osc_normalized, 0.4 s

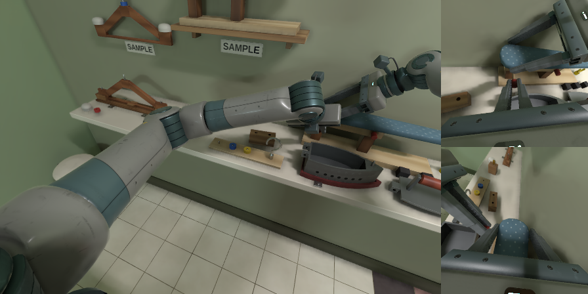R 842 -54 956, 18 70 -69, 98 -4 22, 84. L 762 -47 928, 68 -27 -68, -7 -95 31, 15. Base. Camera 133 33 1322, 70 30 -65, 39 -92 0

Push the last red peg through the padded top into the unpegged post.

[0.031, -0.007, 0.012, 0.004, -0.021, -0.017, -0.16, -0.055, 0.001, -0.005, 0.009, 0.036, -0.016, 0.61, 0.000, 0.000, 0.000]
